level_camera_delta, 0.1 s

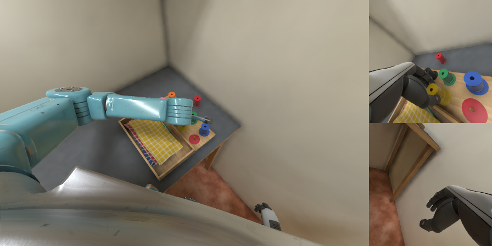R 296 703 -9, 3 100 9, 28 -10 96, 34, tips 15 22 125, 21 71 125, 4 71 126. L -5 507 335, 0 100 0, 8 0 -100, 27, tips 16 -26 124, 21 -68 126, 4 -67 125. Base. Camera 1365, 0 85 53, 100 0 0

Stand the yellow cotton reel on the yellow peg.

R500500500500500500499t500500500i500500500m500500500 L500507500500500500485t501490498i500507498m500504499 B500500500
